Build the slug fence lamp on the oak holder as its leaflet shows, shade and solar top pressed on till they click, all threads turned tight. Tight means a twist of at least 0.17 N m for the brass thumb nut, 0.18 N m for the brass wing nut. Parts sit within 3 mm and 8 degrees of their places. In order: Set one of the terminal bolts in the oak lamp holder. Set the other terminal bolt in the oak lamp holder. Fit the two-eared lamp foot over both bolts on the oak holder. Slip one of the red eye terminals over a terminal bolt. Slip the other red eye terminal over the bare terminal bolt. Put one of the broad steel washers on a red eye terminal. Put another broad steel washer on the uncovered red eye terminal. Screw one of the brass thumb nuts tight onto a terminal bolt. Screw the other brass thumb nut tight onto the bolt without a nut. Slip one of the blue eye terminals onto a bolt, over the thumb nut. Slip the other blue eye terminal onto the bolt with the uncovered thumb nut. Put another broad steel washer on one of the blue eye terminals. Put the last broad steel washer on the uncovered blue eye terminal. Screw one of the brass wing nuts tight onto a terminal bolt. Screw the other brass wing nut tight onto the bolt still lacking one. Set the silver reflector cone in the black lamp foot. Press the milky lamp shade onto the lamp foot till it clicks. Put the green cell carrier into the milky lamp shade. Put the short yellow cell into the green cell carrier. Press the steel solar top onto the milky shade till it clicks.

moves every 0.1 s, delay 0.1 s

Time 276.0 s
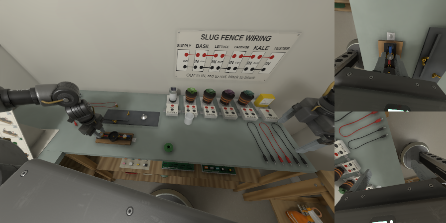C549 R612588302500600500482500402110e644505251 L407643334500600500525500597025e360550304

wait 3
L501491500
L502482503500502500500
L509480514500513500500
L517485527500526500500
L524492539500536501500e527487536
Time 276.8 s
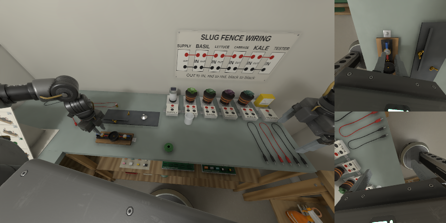C549 R612588302500600500482500402110e644505252 L410636339500600500542500591025e363547308

L528497547500540501500e536486542
L531499550500543500500
L531499550500544500500
L530500548500543500500
L530501548501543500500
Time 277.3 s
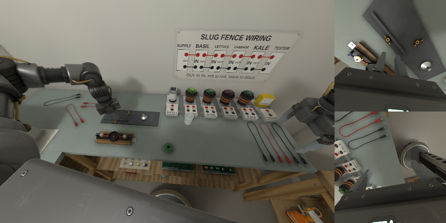C549 R612588302500600500482500402110e644505251 L425635364500600499592500539025e383542328

L526505542501538500500
L521510535501533500500
L511516520500520500500
L504517508e512507507
L499512501e503504502
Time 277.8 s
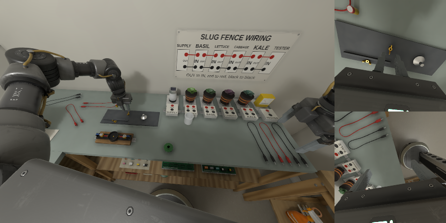C549 R612588302500600500482500402110e644505251 L434641378500600499600500494025e398544337

hold
hold
hold
hold
hold
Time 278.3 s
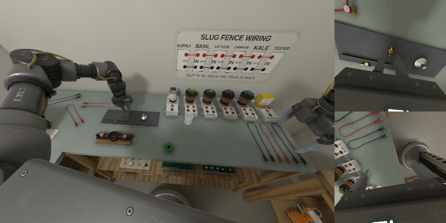C549 R612588302500600500482500402110e644505251 L434642378500600500600500495025e398545337

L500500499
hold
hold
hold
L500510502
L500519503
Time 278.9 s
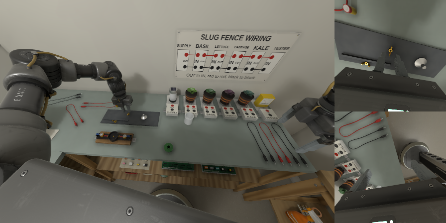C549 R612588302500600500482500402110e644505251 L434643378500600500600500495025e398545338

L500522502
L500516501
L500509500
hold
hold
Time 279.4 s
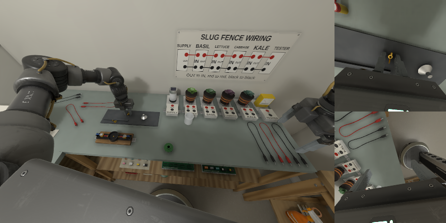C549 R612588302500600500482500402110e644505251 L434650379500600500600500495025e400550338

L500500500501500500475
hold
L500500500
hold
hold
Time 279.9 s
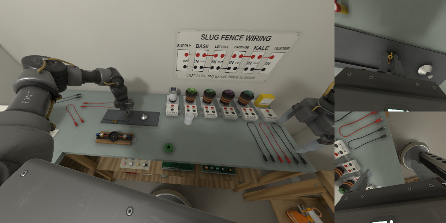C549 R612588302500600500482500402110e644505251 L434650379500600501600500495013e400550338

hold
L500497500
L500493499
L501486496500498500500
L501480492500495500500
L503476487500488500500
L504475481499481500500
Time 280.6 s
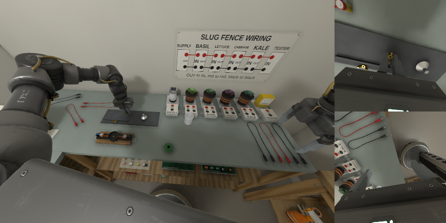C549 R612588302500600500482500402110e644505251 L434644376500600501600500500013e396546336

L505477476499472500500e487488492
L505481471499465500500e486490491
L506486467500460500500
L507491464500456500500
L507495461500454500500e489495493
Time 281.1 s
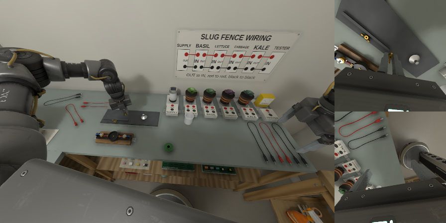C549 R612587302500600500482500402110e644505251 L437634363500600501585500553013e389542332

L508498459499454499500e494493495
L508499458499454499500e496496496
L509500459499455500500e498501499
L507502462499458500500e500502500
L507502467500463500500e500504501
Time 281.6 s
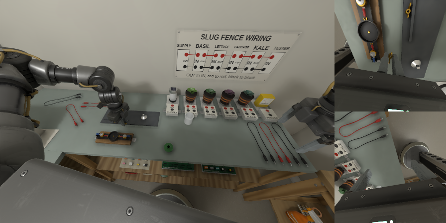C549 R612588302500600500482500402110e644505251 L441634342499600500521500598013e387541331

L505504474500471500500e502504502
L504503482499479500500
L502503490499486500500
L501503494500492500500
hold
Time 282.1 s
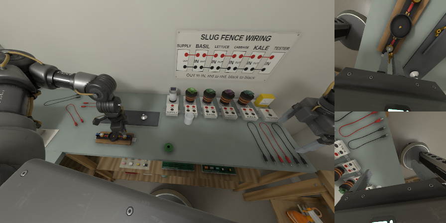C549 R612588302500600500482500402110e644505251 L443635332499600500481500598013e388543331

hold
hold
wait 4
L499501500
L497503499
L496504499
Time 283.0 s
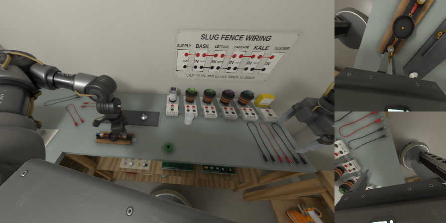C549 R612588302500600500482500402110e644505251 L443636332499600500480500598013e388543331

L496504499500500499500
L496504499
L497505499
L498506499
L500506500
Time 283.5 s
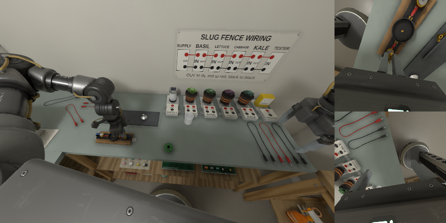C549 R612588302500600500482500402110e644505251 L441638331500600500480500598013e386545330

L500506500
L500506500
L500506500
L500506500
L500500500
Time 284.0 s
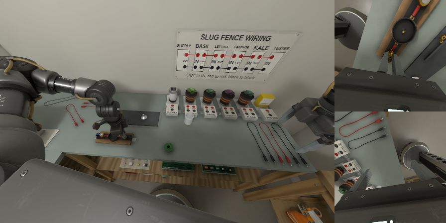C549 R612588302500600500482500402110e644505252 L441640332500600500480500598013e386546331

hold
hold
hold
hold
hold
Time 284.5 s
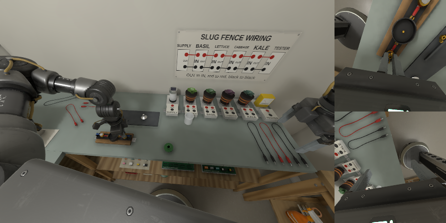C549 R612588302500600500482500402110e644505251 L441640331500600500480500598013e386546330

L500500500500525500500
L500500500500549500500
L500500500500563500500e500499500
L500500500500563501500
L500500500500564501500
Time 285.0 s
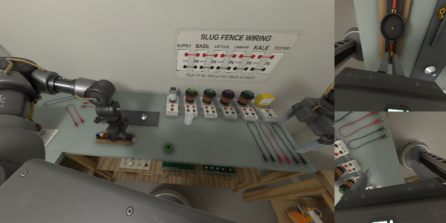C549 R612588302500600500482500402110e644505251 L441640331500600500543500590013e386546330

L500500500500564500500e500501500
L500500500500564500500
L500500500500564500500e499499500
L500500500500564500500
L500500500500563500500e499497500
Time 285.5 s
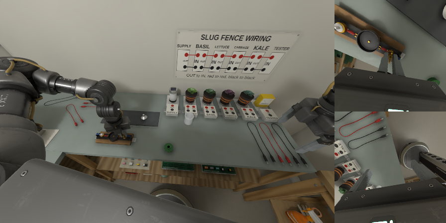C549 R612588302500600500482500402110e644505251 L441640331500600500600500500013e386546330

L500500501501564500500
L500500501500563500500
L500500500500564500500
L500500500500556500528e501499500
L500500500500515500500
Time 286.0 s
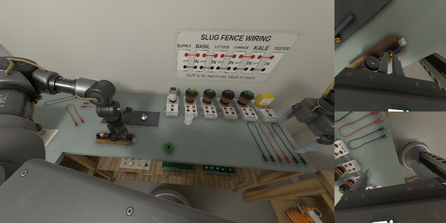C549 R612588302500600500482500402110e644505251 L441640331500600500545500411013e386547330

L501500500500469500500
L500500500500442500500
L500501500500437500500e502498501
L500501500500437500500
L500500500500436500500
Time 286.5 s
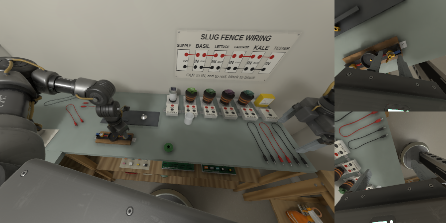C549 R612588302500600500482500402110e644505251 L441640331500600500589500455041e386546330

L499500500500436500500
L499500500500436500500e501499500
L500500500500437500500
L501500500500436500500
L500501499500436500500
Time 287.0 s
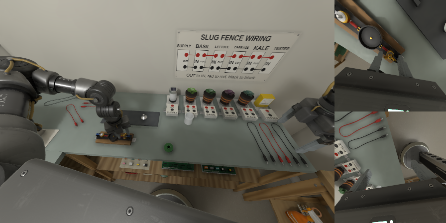C549 R612588302500600500482500402110e644505251 L441641331500600500580500560041e386547330

L500501500500436500500e500500500
L500500500500436500500
L500500500500445500460
L500500499500485500500
L500500500500531500500e502497501
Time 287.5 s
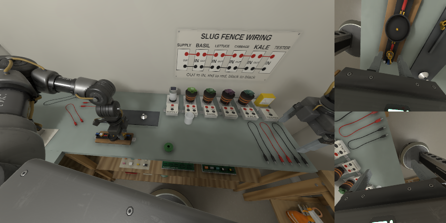C549 R612587302500600500482500402110e644505251 L441640331500600500491500600040e386547330

L500500500500557500500
L500500500500564500500
L500501500500565500500
L500501500500565500500e501500500
L500501500500564500500
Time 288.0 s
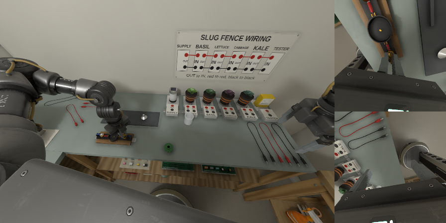C549 R612588302500600500482500402110e644505251 L441641331500600500578500563012e386547330

L500501500500564500500
L500501500500564501500
L500501500500564501500e502498502
L500501500500564500500
L500501500500563500500
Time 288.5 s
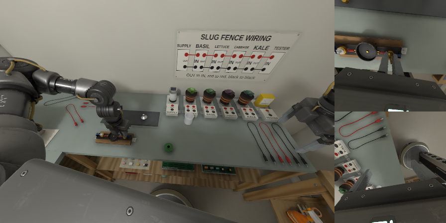C549 R612588302500600500482500402110e644505251 L441641331500600500590500457012e386547330

L500501500500564500500
L500501500500556500528e500500500
L500500500500515500500
L500500500500469500500
L500500500500443500500e500499500
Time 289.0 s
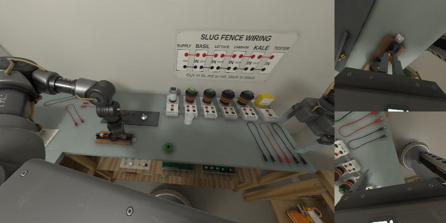C549 R612588302500600500482500402110e644505251 L441640331500600500544500410024e386547330

L500500500500437500500
L500499500500436500500
L500500500500436500500e502498501
L500500500500436500500
L500500500500436500500
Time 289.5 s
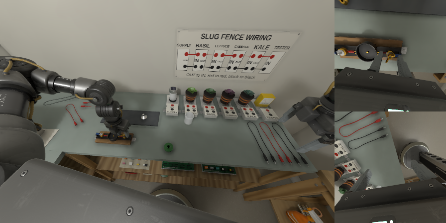C549 R612588302500600500482500402110e644505251 L441641331500600500600500498040e386546330

L499501500500436500500
L500500500500437500500e500499500
L500499500500437500500
L500499500500436500500
L500500500500436500500
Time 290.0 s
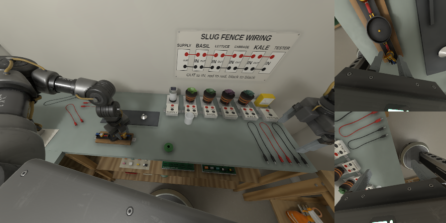C549 R612587302500600500482500402110e644505251 L441640331500600500546500589040e386546330

L500501500500440500500e501499501
L500500500500461500500
hold
L500500499499497500500
hold
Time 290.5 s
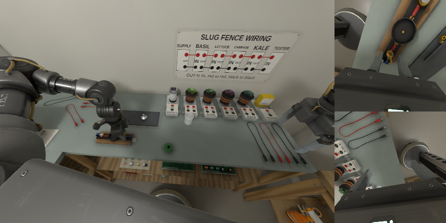C549 R612588302500600500482500402110e644505251 L441641331500600500479500598040e386547330

hold
L500500500500525500460
L500500500500550500500
L500500500500563500500e499500500
L500500500501564500500
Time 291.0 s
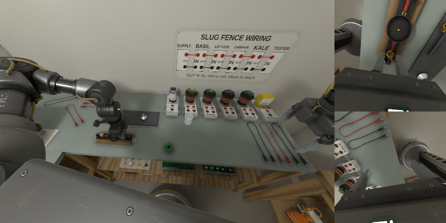C549 R612588302500600500482500402110e644505251 L441641331500600499522501597015e386547330

L500500500501564500500e500499500
L500500500500564500500
L500500500500564500500
L500500500500564500500e499497500
L500500500500564500500
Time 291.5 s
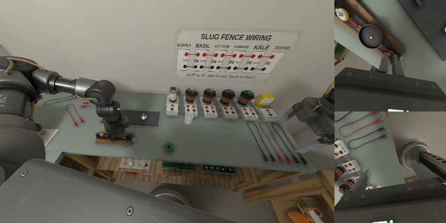C549 R612587302500600500482500402110e644505251 L441640331500600500597500523012e386546330

L500500500500564500500
L500500500500564500500
L500500500500564500500e500499500
L500500500500564500500
L500500500500556500528
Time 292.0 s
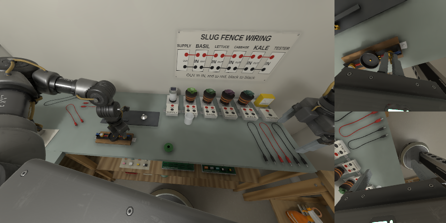C549 R612588302500600500482500402110e644505251 L441641331500600500564500423012e386546330

L500500500500515500500
L500499500500469500500e500499500
L500499500500443500500
L500500500500436500500e499498500
L500501500500436500500
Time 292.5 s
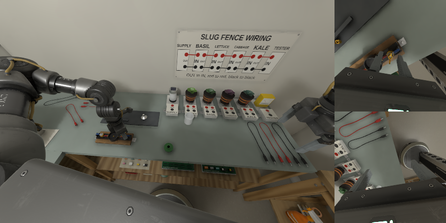C549 R612588302500600500482500402110e644505251 L441641331500600500577500436040e386547330

L500500500501437500500
L500500500500436500500e500499500
L500499500500436500500
L500499500500436500500
L500500499500437500500
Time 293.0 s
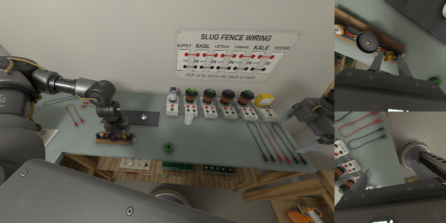C549 R612588302500600500482500402110e644505251 L441640331500600500591500542040e386547330

L500500500500437500500e502498501
L500500500500436500500
L500500500500436500500
L500501499500444500460
L500500500500486500500
